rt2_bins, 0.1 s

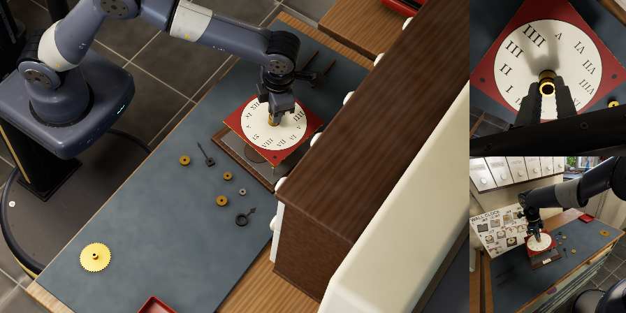R 564 212 148, 0 0 -100, 78 -63 0, 19. Base. Camera 991 -561 1478, -28 41 -87, 81 59 1

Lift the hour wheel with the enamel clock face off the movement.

0 128 128 137 128 128 128 233 128 128 128
